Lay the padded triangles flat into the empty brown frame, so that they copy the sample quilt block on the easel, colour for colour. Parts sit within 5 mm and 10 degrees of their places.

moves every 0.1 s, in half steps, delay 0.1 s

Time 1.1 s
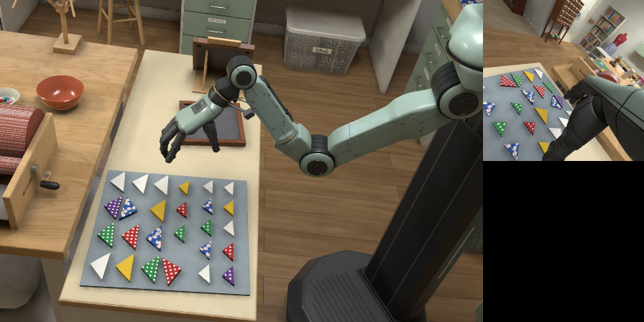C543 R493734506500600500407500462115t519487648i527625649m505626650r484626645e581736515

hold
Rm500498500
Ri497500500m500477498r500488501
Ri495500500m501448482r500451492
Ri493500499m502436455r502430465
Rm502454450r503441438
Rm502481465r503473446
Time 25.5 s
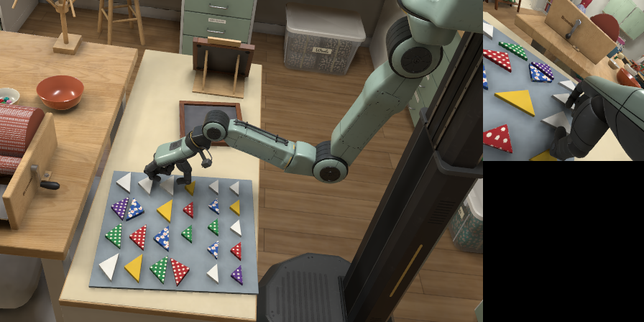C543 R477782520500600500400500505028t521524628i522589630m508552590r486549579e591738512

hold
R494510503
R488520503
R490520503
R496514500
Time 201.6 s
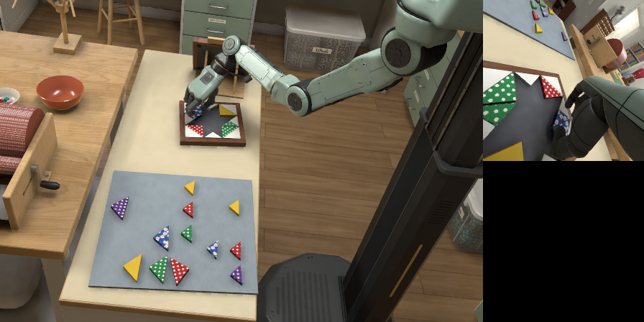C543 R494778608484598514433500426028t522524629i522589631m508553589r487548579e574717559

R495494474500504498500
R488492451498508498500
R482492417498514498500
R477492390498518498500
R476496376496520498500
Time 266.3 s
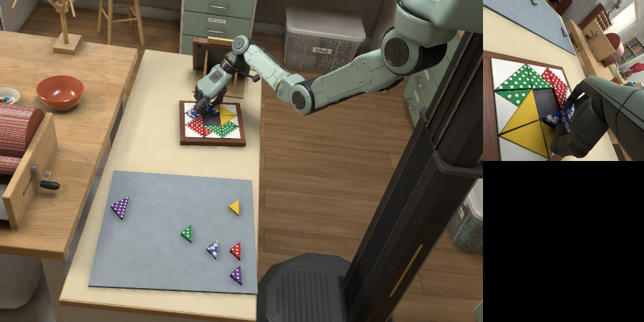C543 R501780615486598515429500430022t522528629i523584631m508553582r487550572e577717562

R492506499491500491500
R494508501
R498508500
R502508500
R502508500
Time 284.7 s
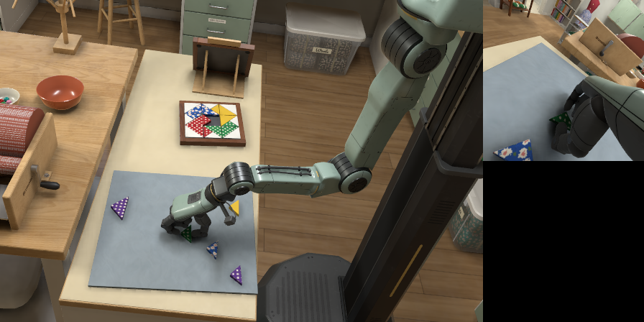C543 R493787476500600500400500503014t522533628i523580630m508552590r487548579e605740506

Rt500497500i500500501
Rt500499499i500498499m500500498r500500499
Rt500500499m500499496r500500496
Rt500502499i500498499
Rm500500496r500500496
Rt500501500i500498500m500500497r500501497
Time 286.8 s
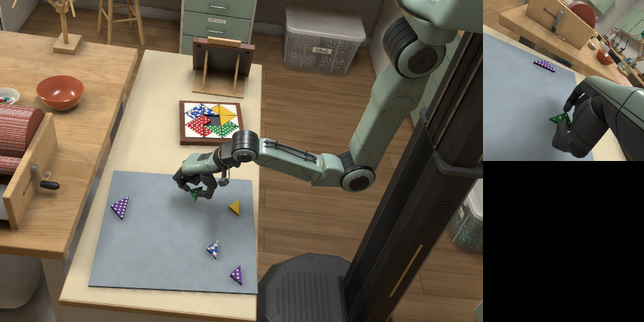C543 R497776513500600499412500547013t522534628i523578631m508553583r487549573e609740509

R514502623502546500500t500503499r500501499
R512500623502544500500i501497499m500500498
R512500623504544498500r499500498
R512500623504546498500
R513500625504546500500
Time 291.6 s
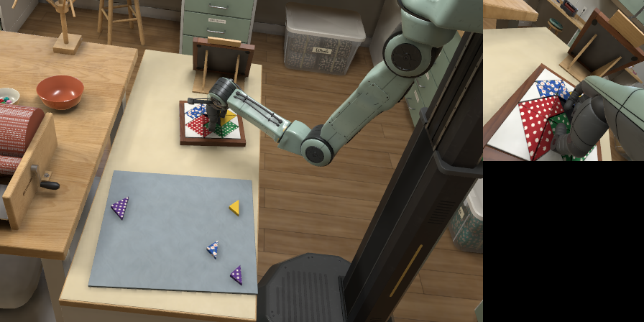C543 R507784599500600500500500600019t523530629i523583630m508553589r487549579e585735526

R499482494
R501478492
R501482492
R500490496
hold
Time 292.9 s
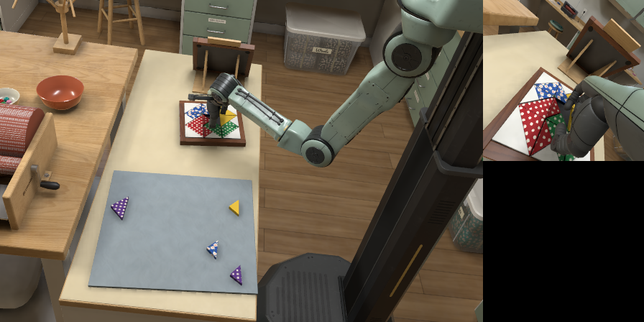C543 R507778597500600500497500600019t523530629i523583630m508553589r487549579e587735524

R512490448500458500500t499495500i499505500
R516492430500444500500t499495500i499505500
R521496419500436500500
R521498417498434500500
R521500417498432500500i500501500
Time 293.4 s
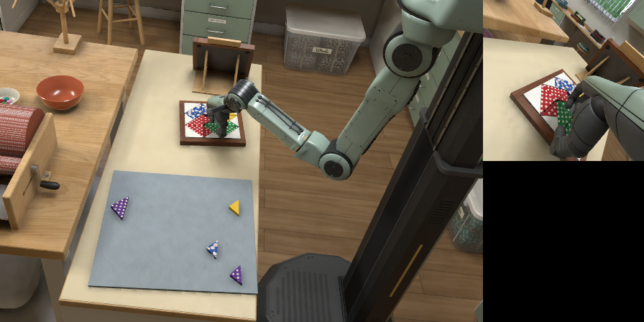C543 R511776579500600501451499587027t522525629i522588631m508553589r487549579e605740514

R521502417498432500500
R521502417498432500500
R519500417498432500500
R519500417496434500500
R519500417496434500500
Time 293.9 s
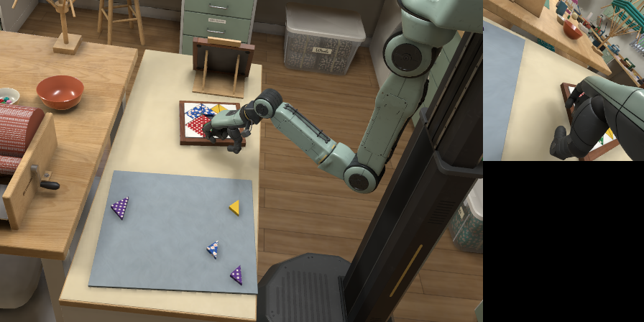C543 R517776556500600501408500539027t522525629i522589631m508553589r487549579e619741506

R521500417496432500500
R521502417496432500500
R519502417498432500500
R519502417498432498500
R520504415496432498500
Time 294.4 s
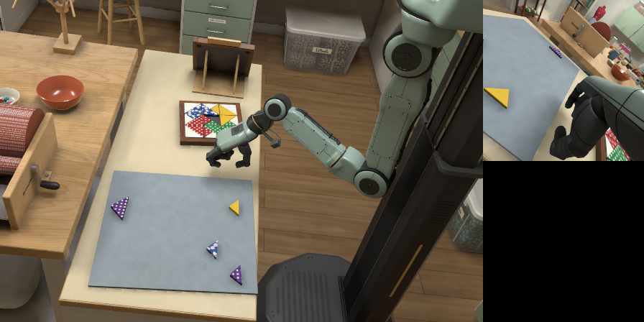C543 R522776533500600502403500476027t522525629i522589631m508553589r487549579e623740504

R521506417496432498500
R519514421498436498500
R516520430498444498500
R510524450496460498500
R507524471496476498500
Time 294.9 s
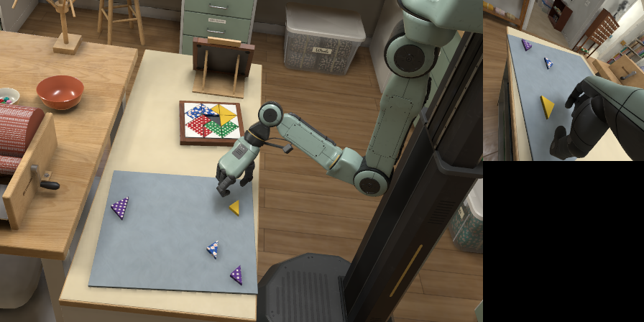C543 R527780512500600501432501426027t522525629i522589631m508553589r487549579e622740506

R502516486498488498500
R500508496
hold
hold
hold
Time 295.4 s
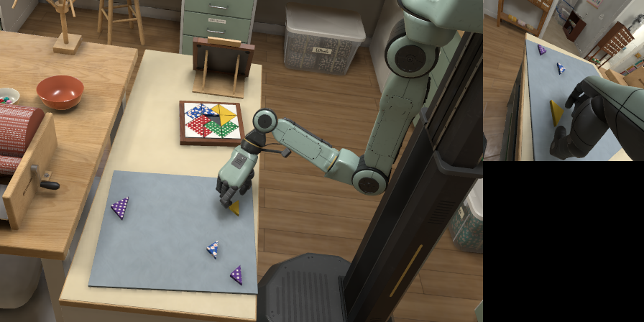C543 R528783509500600500438500421027t522525629i522589631m508553589r487549579e621740506

R498510496
R495520493
R497520494
R500516498
R500510500
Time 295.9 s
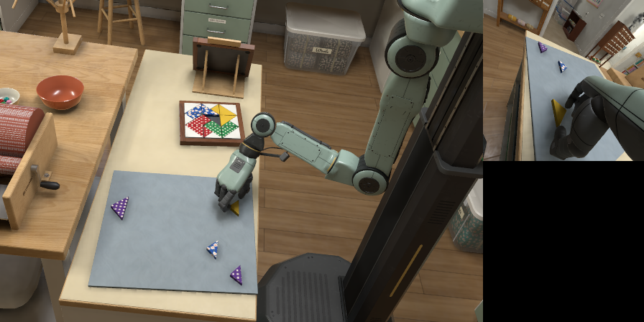C543 R527787508500600500438500421027t522525629i522589631m508553589r487549579e622740506

hold
hold
Rt500502500i500498500
Rt501505500i501495500
Ri501495500
Rt500504500i500495500
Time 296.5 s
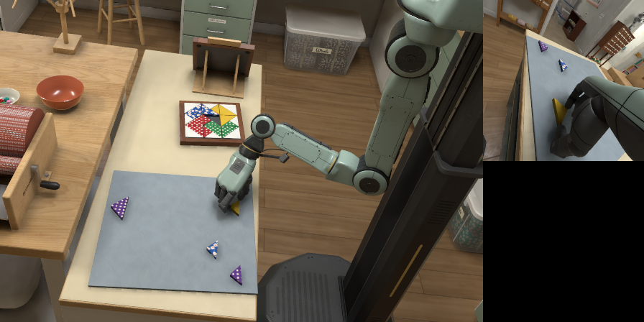C543 R527787509500600500438500421022t522528629i523585631m508553589r487549579e622740506

Rt500500499i500499499
Rt500501499i500497499m500500497r500500497
Rm500500496r500500496
Rt500503499
Ri500497499m500500496r500500497
Rm500500496r500500497
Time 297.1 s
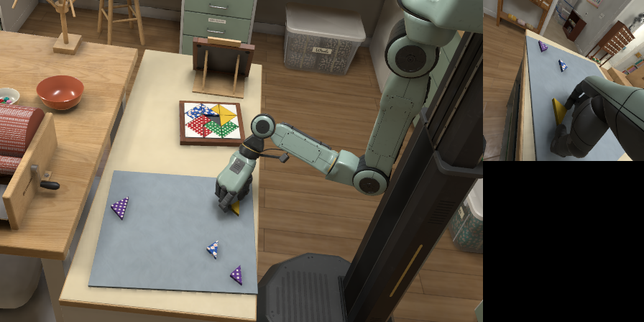C543 R527787509500600500438500421022t522528628i522584631m508553585r487549576e622740506

Rm500500496r500500497
R500498500r499501497
R500494500
R500486500
R500472500
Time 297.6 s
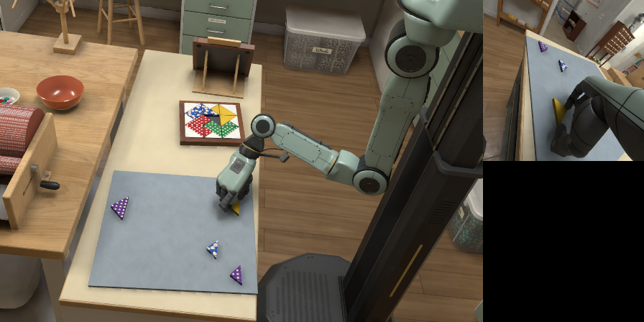C543 R527786509500600500438500421021t522528628i522584631m508553581r486550571e622740506

R498460504
R496458519
R494466537
R487480566500498500500
R483494593
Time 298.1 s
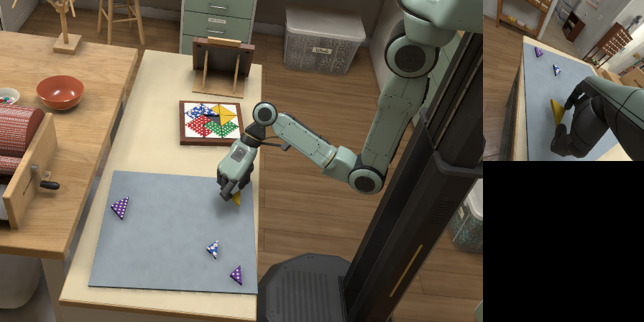C543 R526777515500600500438500421021t522528628i523584630m508553581r486550571e615741509

R479498613500498500500
R476500624500496500500
R477500628502496498500
R477500628502496498500
R477500630
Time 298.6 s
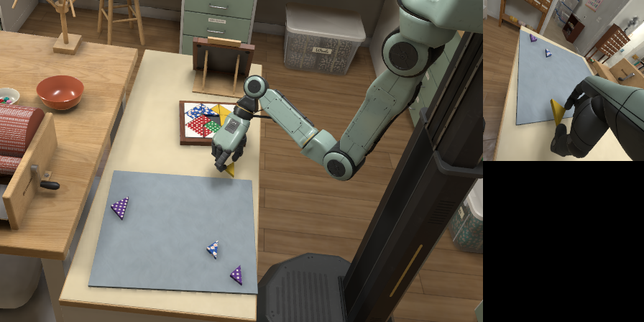C543 R520776547500600499441499419021t522528628i523584630m508553581r486550571e597738524

R477500630502498500500
R477500628502496500500
R478500625
R479500617504498500500
R480500607504498500500
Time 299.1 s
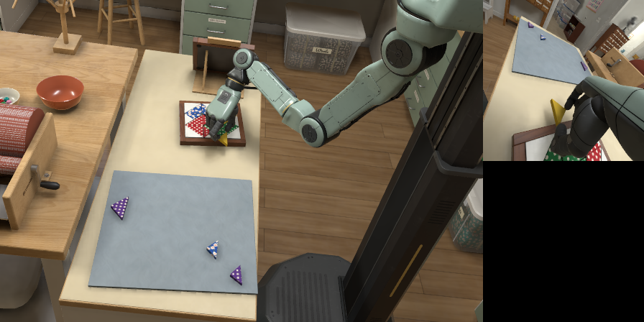C543 R514777582500600498443499418021t522528628i523584630m508553581r486550571e582726549

R483504595
R485508580502498500500
R488512568
R490514550
R494514531
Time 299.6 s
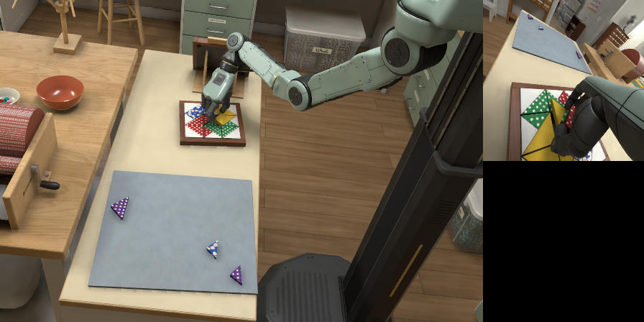C543 R510779605501600498445499417021t522528628i523584630m508553581r486550571e572711567

R498510514
R500504504502498502500
hold
R500500498502500500500
hold
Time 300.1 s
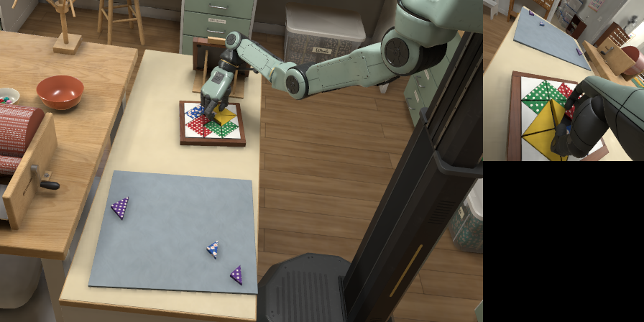C543 R509781608500600500446500416021t522528628i523584630m508553581r486550571e572709568

hold
R496502500
R494506499
R496508498
R498510500
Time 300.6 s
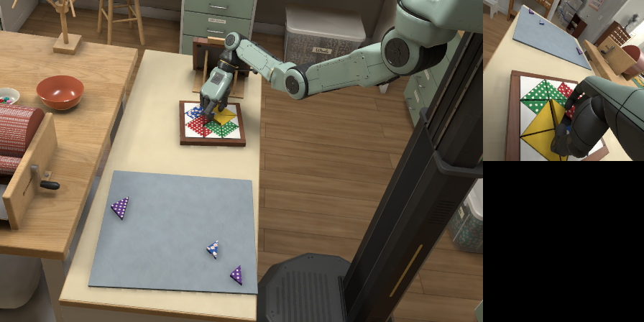C543 R509782608500600500445500416021t522528628i523584630m508553581r486550571e571709568

R500510500
R500510500t501502500i501496499m500500499
R500506500
R502500498
hold
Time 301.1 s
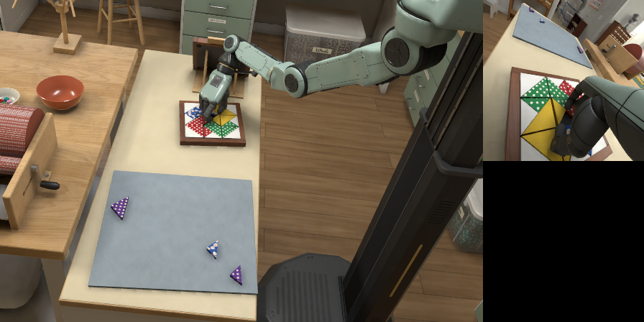C543 R508784608500600500445500416021t523528629i523583630m508553580r486550571e571708569

R502500498500498500500
R502500500
hold
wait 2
Rt500501500i500498500
Rt501500500i500499500
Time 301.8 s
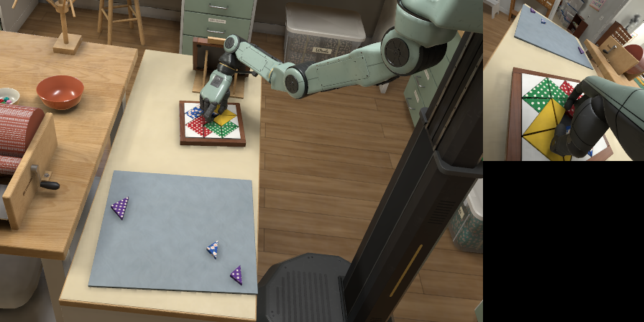C543 R509784608500600500446500416021t523528629i523583630m508553580r486550571e571708569

Rt500499500i500501500
hold
Rt500498500i500502500
Rt499496500i499505500m500500504r500499504
Rm500500507r500499506
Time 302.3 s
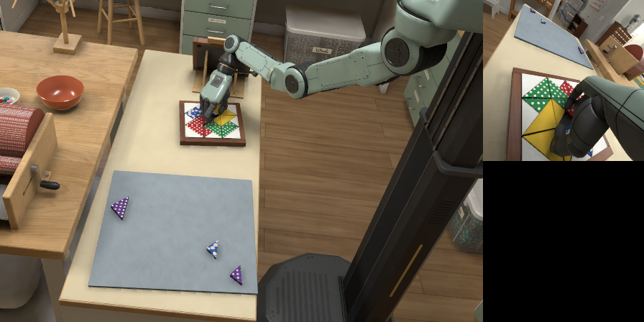C543 R509784608500600500446500416023t523526629i523585631m508553580r486550571e571708569

Rm500500507r500499506
Rm500500505r500500504
Rm500500503
Rr500500502
hold
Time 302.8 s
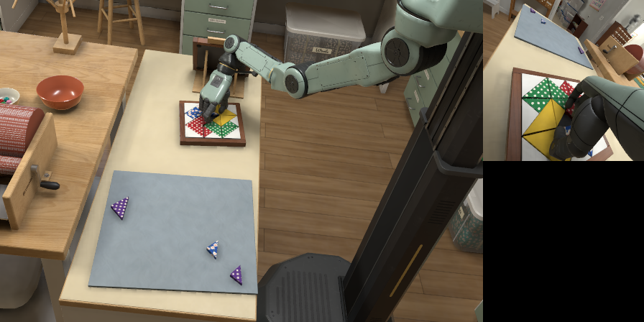C543 R509784608500600500446500416028t522523629i522589631m508552589r486548580e571708569

hold
R500496500
R500490500
R502482504
R505476507
R505482506
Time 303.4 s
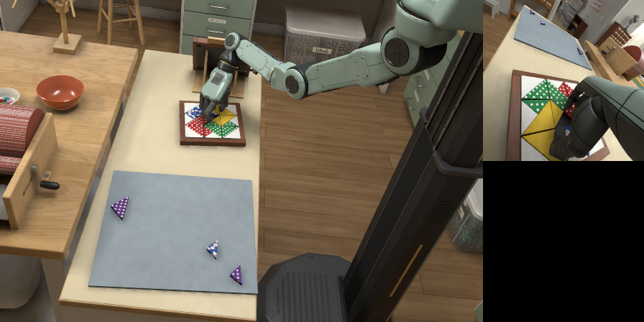C543 R509780609500600500446500416028t522523629i522589631m508552589r486548580e571709569

R502490502
hold
hold
hold
R500498500
R502496496500502500500
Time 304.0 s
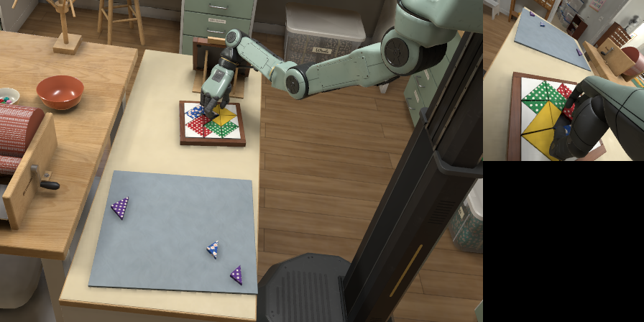C543 R510779609500600500446500416028t522523629i522589631m508552589r486548580e572709569

R501494478500508500500
R501492456500516500500
R501492439500522500500
R502494433500524500500
R502496431498524500500
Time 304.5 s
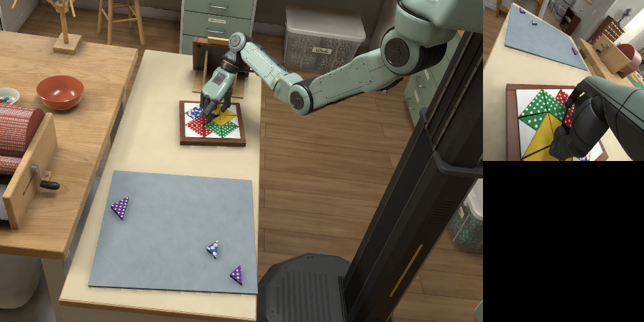C543 R510777599500600500435500424028t522523629i522589631m508552589r486548580e579722555

R501498425498526500500
R502498415500530500500
R503500405500534500500
R502500397498538500500
R503502389498540500500
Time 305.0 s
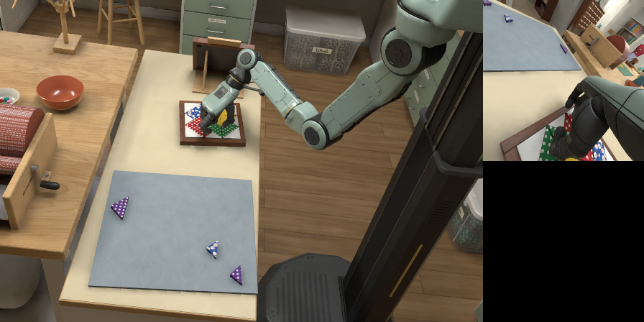C543 R511776576500600501416501446028t522523629i522589631m508552589r486548580e593735532

R502502381500542502500
R504502375500546502500
R504500381498544502500
R504500393498538502500
R501500405498534500500
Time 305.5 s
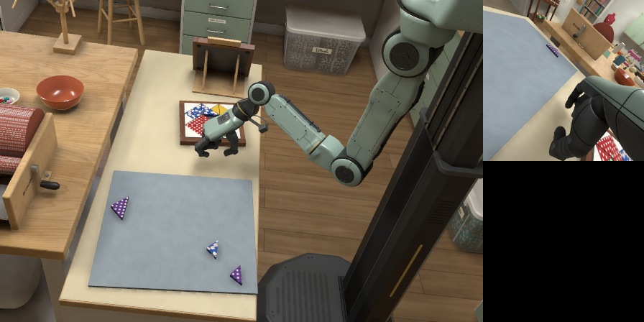C543 R512776543500600501401500484028t522523629i522589631m508552589r486548580e614741509

R502500413498532500500
R503500419498530502500
R503500421498528502500
R501500423500526500500
R502502427500526500500
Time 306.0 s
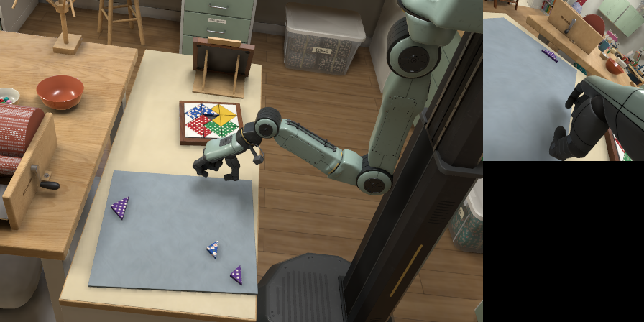C543 R512776520500600500401500514028t522523629i522589631m508552589r486548580e625740508

R502502427498526500500
R500500428498526500500
R499498426498528500500
R501500423498528500500
R503502423498528500500
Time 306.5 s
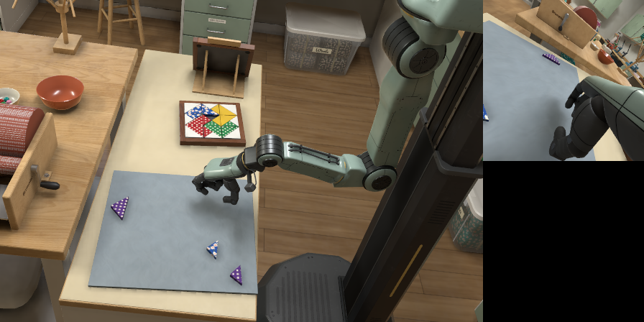C543 R513776499499600501408499540028t522523629i522589631m508552589r486548580e623740511

R501502417498530498500
R502504411498532498500
R501504405500534498500
R502512399500536498500
R502520399498536498500
